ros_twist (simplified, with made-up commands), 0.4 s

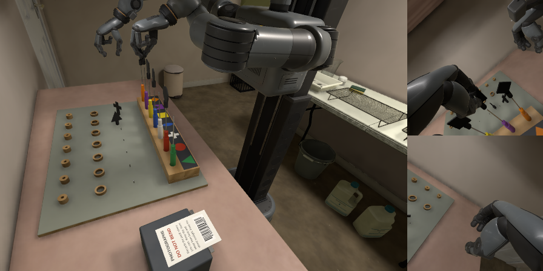R 558 -368 1025, 0 0 -100, 99 -10 0, 35, tips 16 21 123, 26 73 125, 6 72 125, -13 40 66. L 473 -141 1087, 20 -2 -98, -98 9 -20, 0, tips 17 -39 122, 24 -52 125, 6 -51 124, -14 -43 56. Base. Camera 621 606 1315, -40 -69 -60, -90 43 10

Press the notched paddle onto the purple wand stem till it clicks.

right_twist: {linear: {x: 0.000, y: 0.000, z: 0.000}, angular: {x: 0.00, y: 0.00, z: 0.00}}
right_gripper: {position: 0.034}
right_thumb: {thumb_x: 0.000, thumb_y: 0.000, thumb_z: 0.000}
right_index: {index_x: 0.000, index_y: 0.000, index_z: 0.000}
right_middle: {middle_x: 0.000, middle_y: 0.000, middle_z: 0.000}
right_ring: {ring_x: 0.000, ring_y: 0.000, ring_z: 0.000}
left_twist: {linear: {x: -0.001, y: 0.000, z: 0.002}, angular: {x: 0.00, y: 0.00, z: 0.00}}
left_gripper: {position: 0.000}
left_thumb: {thumb_x: 0.000, thumb_y: 0.000, thumb_z: 0.000}
left_index: {index_x: 0.000, index_y: 0.000, index_z: 0.000}
left_middle: {middle_x: 0.000, middle_y: 0.000, middle_z: 0.000}
left_ring: {ring_x: 0.000, ring_y: 0.000, ring_z: 0.000}
cmd_vel: {linear: {x: 0.000, y: 0.000}, angular: {z: 0.000}}
